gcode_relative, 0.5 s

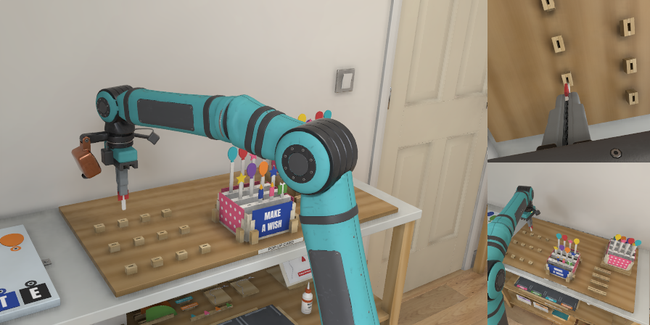R 781 -54 119, 0 0 -100, -92 40 0, 2. Base. Camera -136 785 654, 51 -78 -35, -83 -56 4

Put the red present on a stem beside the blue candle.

G91 G1 X-96.8 Y-54.0 Z74.4 A0.0 B0.0 C0.0 S0.0
